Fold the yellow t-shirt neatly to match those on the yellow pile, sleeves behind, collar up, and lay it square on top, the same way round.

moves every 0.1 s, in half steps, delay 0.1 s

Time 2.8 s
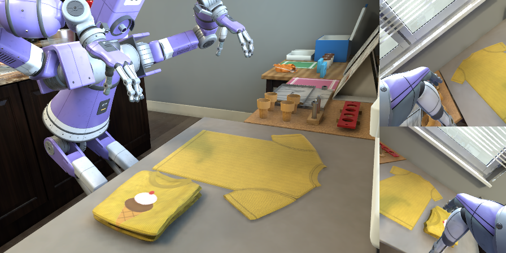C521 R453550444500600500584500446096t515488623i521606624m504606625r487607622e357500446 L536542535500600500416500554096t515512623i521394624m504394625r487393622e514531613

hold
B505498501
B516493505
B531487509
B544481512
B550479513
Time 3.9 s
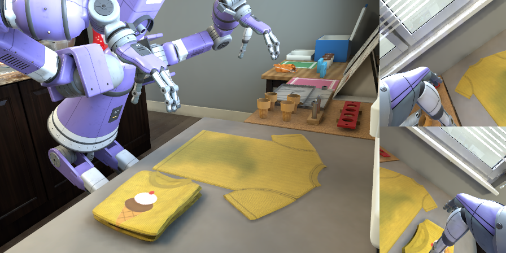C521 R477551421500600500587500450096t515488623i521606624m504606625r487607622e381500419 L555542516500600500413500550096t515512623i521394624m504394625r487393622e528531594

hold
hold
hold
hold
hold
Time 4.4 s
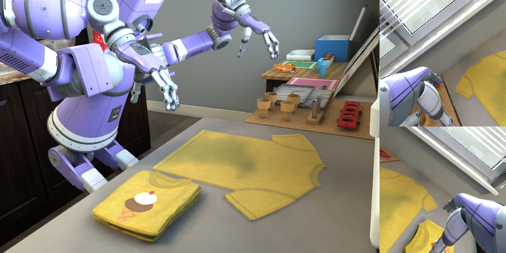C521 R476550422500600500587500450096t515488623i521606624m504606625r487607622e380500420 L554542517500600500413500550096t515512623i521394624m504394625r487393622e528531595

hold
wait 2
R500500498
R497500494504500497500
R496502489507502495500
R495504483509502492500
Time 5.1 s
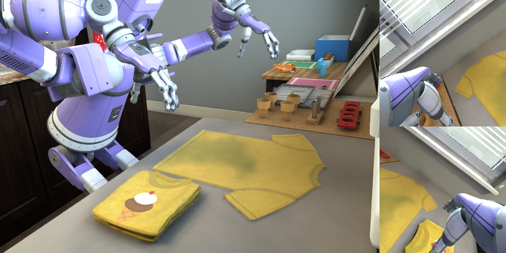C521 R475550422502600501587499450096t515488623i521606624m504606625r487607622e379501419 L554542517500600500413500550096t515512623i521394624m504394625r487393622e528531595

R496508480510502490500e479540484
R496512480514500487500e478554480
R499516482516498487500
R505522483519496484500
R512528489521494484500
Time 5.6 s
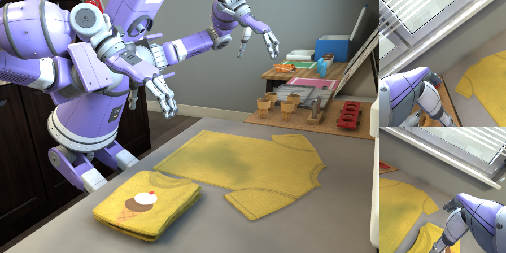C521 R475553417512598514586496450096t515488623i521606624m504606625r487607622e374514414 L554542517500600500413500550096t515512623i521394624m504394625r487393622e528531595

R520532500521490484500e506590466
R533534512521484484500e521600461
R544536526519478484500e541606457
R555536542519472484500e556600463
R565532563517468484500e577590467
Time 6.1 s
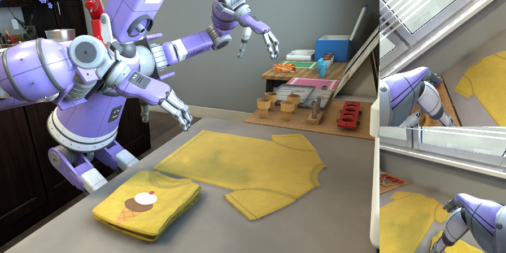C521 R484562421523591535592492462096t515488623i521606624m504606625r487607622e377539404 L554542517500600500413500550096t515512623i521394624m504394625r487393622e528531595

R573528582514464487500e594582469
R574522600508458486500e610568477
R574518616502454487500e621552483
R566512628498452488500e627532492
R555510638492450489500e633514501
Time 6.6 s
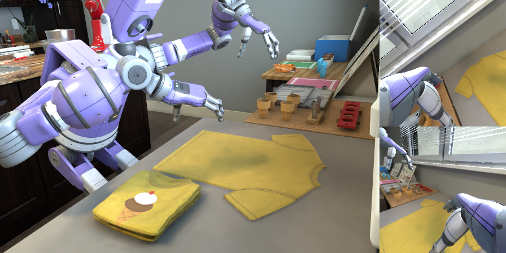C521 R502568447516585549598483497096t515488623i521606624m504606625r487607622e403559397 L554542517500600500413500550096t515512623i521394624m504394625r487393622e528531595

R544510644486448491500e634500510
R531514641480450492500e630482519
R520518633476452492500e621468525
R508524625474454493500e612460533
R499526610472456493500e599454538
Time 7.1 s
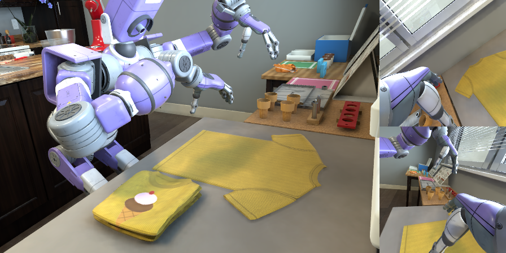C521 R511572483501592538587480545096t515488623i521606624m504606625r487607622e438557400 L554542517500600500413500550096t515512623i521394624m504394625r487393622e528531595

R492530595472460491500e586450542
R489534580472466491500e574452543
R488534562472470493500e561454541
R487532549473474495500e553456541
R490526534479480496500e540466537
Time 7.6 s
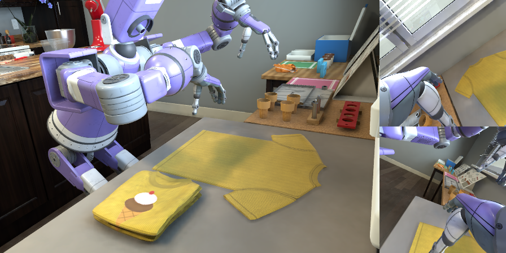C521 R509581504499599512566492574096t515488623i521606624m504606625r487607622e460545411 L554542517500600500413500550096t515512623i521394624m504394625r487393622e528532595

R490522524483484497500e528472527
R493518516487488498500e518480517
R498510509494494499500e511488512
R499504504498498498500
R500500500
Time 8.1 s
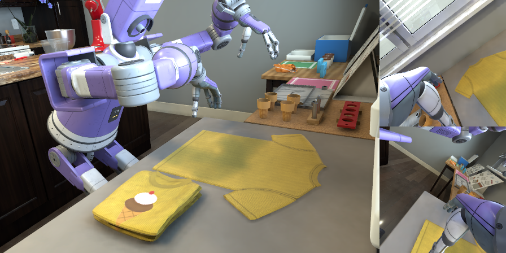C521 R507585508500600500557500582096t515488623i521606624m504606625r487607622e467538418 L554542517500600500413500550096t515512623i521394624m504394625r487393622e528531595

hold
hold
R500502500t500502501i500498501m500498500r500498500 L509506494500506500500t500498501i500502501m500502500r500502500
R500506502500498500500t500505501i500497501r500495500 L516514489500514500500t500494502i500503501r500505500
R501508504t500518504i500490503m500495501 L524522485500520500500t500498501i500502501r500502500
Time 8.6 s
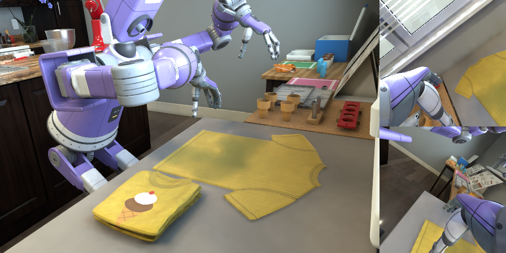C521 R507586508500600500557500582096t515490624i521604625m504605625r488604622e468538418 L556543516500600500416500554096t515510624i521396625m504395625r488395622e528532595

R501508506t500502501i500497501m500496500r500497500 L526524485500522500500t500495501i500505501m500505500r500505500
R501510506t500501500i500497500m500496500r500497500 L527528482500524500500i500505500m500505500
R501510506500498500500t500498498i500500499m500496499r500495500 L527532481500526500500t500495500i500503500m500505500r500505500
R501512506t500501499i500500499m500496500 L529536480500528500500i500498499m500505500r500504500
R501512506500498500500i500500498m500495500r500495500 L529538480498530498500t500496500i500499498m500505500r500505500
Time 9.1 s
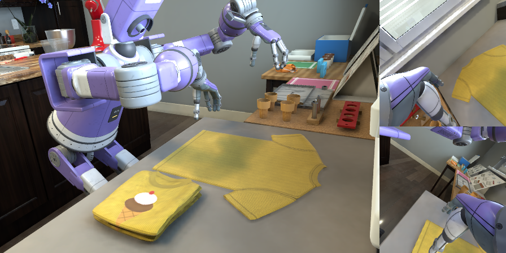C521 R508588510500600500556500583086t515497625i521596627m504599625r488598622e469539419 L562550512500600500428499569086t515504625i521405627m504401625r488401622e529536594

R503512506500498500500t500502499i500499498m500495500 L529540480498532498500i500500498m500501500r500502500
R503512506500498500500t500507501i500503499m500497500r500498500 L529542480500532500500t500489501i500499500m500502500r500502500
R502514508500498500500t501523501i500494502m500493500r500497500 L528546478500534500500t500499500i500496499m500502500r500502500
R501514506500498500500t500504500i500497500m500496500r500495500 L526548479500534500500t500497499i500503499m500505500r500505500
R501514506500496500500t500500499i500492499m500495500r500495500 L525552481500536500500t500499499i500507499m500505500r500505500
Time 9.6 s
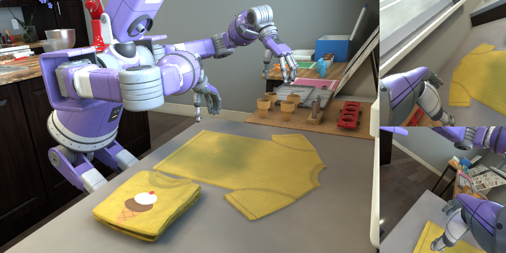C521 R508591511500600500555500584068t515510626i521594627m504592625r488594622e470542420 L570561506500600500452500588078t515497625i521402627m504405625r488405622e531541591

R502514508t499496499m500496500r500495500 L525552483500536500500m500505500r500505500e509518482
R502512508i500501499m500499500 L523552483500534498500t500496500i500506499m500505500r500505500
R502512508500498500500t500513500i500499501m500496500r500496500 L519552484500534498500t500495500i500503500m500505500r500505500
R503512506t500501500i500498500m500498500r500498500 L515554485500530500500t500495500i500504500m500505500r500505500
R503514506500498500500t500503500i500493500m500495500r500495500 L515554485500524500500t500495500i500504500m500505500r500505500
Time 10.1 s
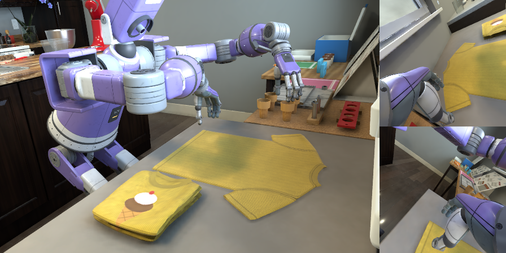C521 R508595513500600500553500585061t515512625i521590626m504587625r488587622e472544421 L575575502500600500482500598065t515493624i521412626m504413625r488414622e534547585

R501512506500498500500i500492499m500495500r500495500 L513556485500522500500t500496500m500505500r500504500
R501512506500498500500t501508499i500501500m500498500r500498500 L511554486500520500500t500495500i500504500m500505500r500505500
R501512506500498500500t500501500i500499500m500498500r500498500 L510554488500520500500t500496500i500504500m500505500
R501510506500498500500t500504500i500495500m500495500r500495500 L508552488500518500500t500496500i500504500m500505500r500505500
R501508506500498500500t500502500i500493500 L506548491500516500500t500496500i500505500m500504500
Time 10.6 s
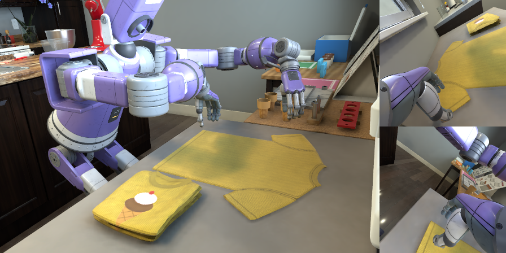C521 R509598515500600500551500586053t515515624i521583626m504581625r488581622e473547423 L579591498500600500503500600051t515486624i521419626m504421625r488421622e536555577

R501508504t500504500m500495500r500495500 L506544491500516498500t500496500i500505500m500505500r500505500e502512481
R501508504t500504500i500495500m500495500r500495500 L504540491500514498500t500496500i500505500
R501508504500498500500t500501500i500498500m500499500 L503534493500510500500t500496500i500505500
Rt501511498i500492499m500497499 L501520496500506500500t500493499i500505499m500502499
Rt500501500i500497500m500498500 L500506498t500499500i500502500m500501500
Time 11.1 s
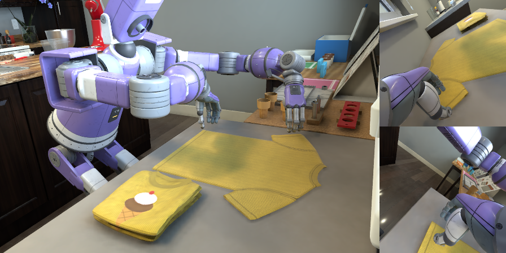C521 R509600516500600500550500587042t515519624i521576626m504575625r488574622e474548424 L580600496500600500513500599040t515480624i521425626m504426625r488426622e536558573

Rt500506499i500495499 Lt500496500i500503500m500502500
Rt499496501i500501500 Lt500502501i501499501m500500501
L500500502i501500500
R500506500 L500506502
R500512500 L502512500
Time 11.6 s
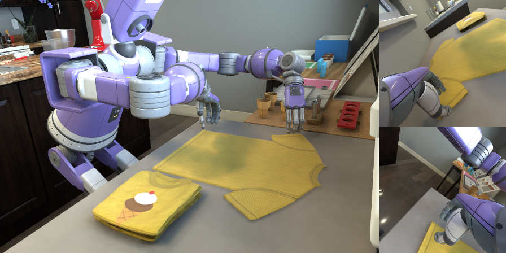C521 R509600516500600500550500587037t515521624i521573625m504573625r488574622e474548424 L580600496500600500514500599037t515479625i521427626m504427626r488426622e536558573

R502516498 L502516500
R502518498e500504500 L502518498
R502518500 L502518500
R502518500 L500520500
R502518500 L500516500
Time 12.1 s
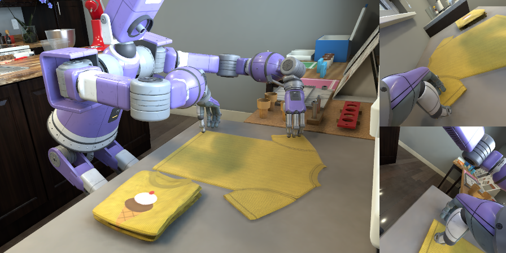C521 R510605516500600500550500587038t515520624i521573625m504573625r488574622e474549424 L580605496500600500514500599037t515479625i521427625m504427626r488426622e536560572

R500514500 L500514498
R500508500
L500504500
Li499499500m500499500
Rt501500500
Lm499498500
R500504500 Li500499500
R500506500 L502504500
L502506500
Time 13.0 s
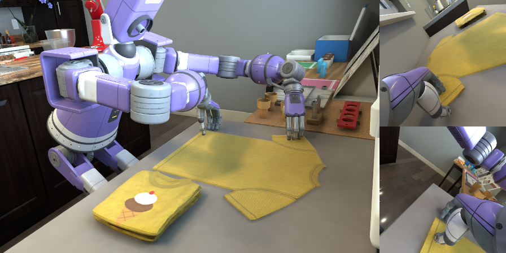C521 R510607515500600500550500587038t515520624i521573625m504573625r488574622e474551424 L580607496500600500514500599038t515479625i521427625m504427625r488426622e536561572

L500506500m500499500
R500508500
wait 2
R500506498500500502500t501502500i500499500m500499500r500498500 L500506500498500502500t500499500i500501501m500501501r500502500
R499506496498500502500t501505500i500498500r500494500 L500506498494500501500t500494499i500501500m501500500r500506500
R499504496496500503500t501502500m500498500r500498500 L500504498492500502500t501486497i500506499m501503500
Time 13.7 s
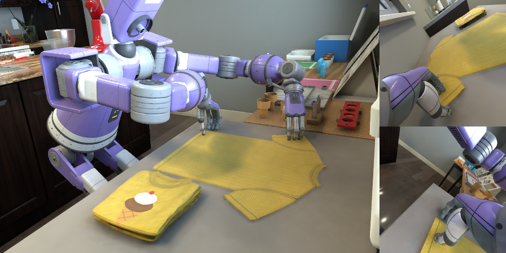C521 R510607515499600499550501587038t514520624i521573625m504573625r488574622e474551424 L580607496500600499514501599038t515479625i521427625m504427625r488426622e536561572

R497504496t501505500i500498500r500495500 L500504498492500502500t501479495i500509498m500505499
R497504496498500500500t502516497i500491499m500495499 L501504496t502475492i500513497m500507498r500502500
R497504494t502522494i500487497m500493498r500496500 L501502496t502477491i500514496m500508497r500503500
R497504494t503530489i500481495m500489497r500497500 L499502496t501486495m500507499r500504500
Rt503525489i499484495m500489497r500496500 L499500496t500494499i500506499r500504500
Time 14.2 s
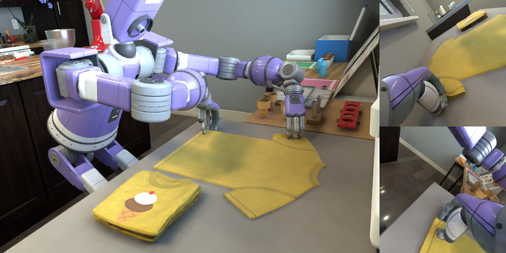C521 R509607515498600497550503587017t516535622i521565624m504568624r488567622e474550425 L580607495499600494514506599002t517454618i521440623m504434623r488432622e536563573

R497500496t501514494i499490497r500495500 L499500496r500504500
Rt501508497i499490497m500496500r500495500 L499500496t500496499m500502500r500504500
R499500496t501506499i500490498r500495500 L499500496t500498500r500504500
R499500496t501504500i500491498r500496500 L499502494t500499500
R497502494t501503500m500498500r500496500 Lr500502500
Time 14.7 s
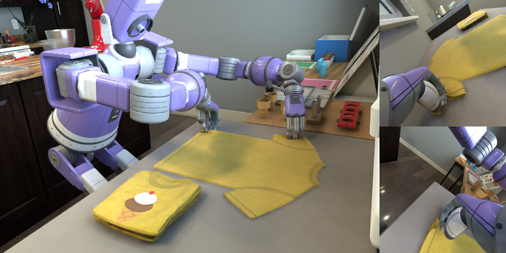C521 R509607514498600497550503587000t516547619i521560624m504558623r488560622e473550423 L580607494499600494514506599000t517453619i521440624m504439623r488439622e536563572

Rt500502500i500492498m500498500r500496500 L499502496t500495499i499507498m500502500
R497502496t500501500i500493498 L501500496t501490496i499510497m500504499
R497502496t501503499i500492497m500497500 L501500496t501486494i499513496m500505499r500501500
R497502494t501507498i500490497m500497500r500499500 L499502496t502482491i499517494m500506498r500502500
Rt501510496i499488496m500496499 L499502496t503480489i499518493m500506498
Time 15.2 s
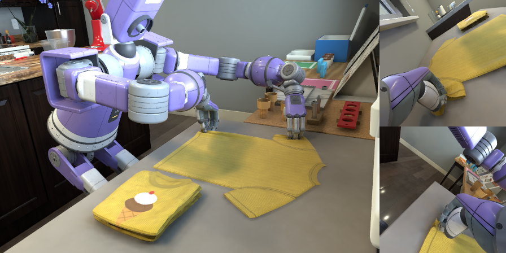C521 R508607513498600497550503587000t516546620i521559625m504557623r488555622e473550423 L580607493499600494514506599000t516453620i521440624m504441623r488441622e536563571

R497502496t502516493i499485495m500494498r500499500 L499502496t503478488i500519492m501507498r500502500
R497504496t502515493i499485494r500498500 L501502496r500502500
R499504496t502514494i499486495 Lt503480489i500519493
Rt501512495i499487495r500498500 Lt502482491r500502500
Rt501509496i499488496m500497499r500498500 Lt501484492i498517494m500505498
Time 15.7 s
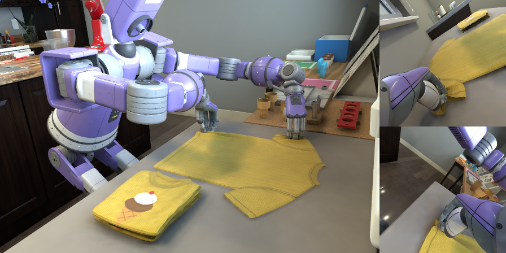C521 R508607512499600497550503587000t516546621i521558625m504555624r488554622e472550422 L580607492499600494514506599000t517452620i522440625m505443624r488444622e536563571

Rt501512495i499486495m501496499 Lt503480490i499519493m500506498
Rt503523487i499479491m501492496 Lt503476487i499521491m500508497r500501500
Rt504526485i499478490m501491496 Lt503475486i498522491
Ri498478490r500499500 Lt503475485i496522490m500509496r500501500
Rt503526485 Lr500501500
Ri501477490 L500504500r500502500
